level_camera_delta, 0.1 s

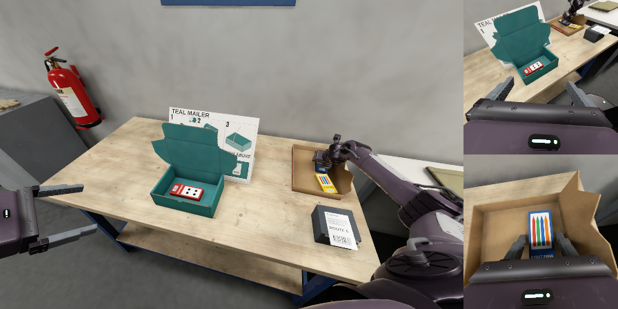R 457 607 641, 20 77 61, 95 0 -31, 64. L -339 352 216, 58 54 61, 63 18 -76, 110. Base. Head -21 41. Camera 633, 0 66 75, 100 0 0

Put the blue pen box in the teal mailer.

R501505500 L500500500 B500500500 E500500
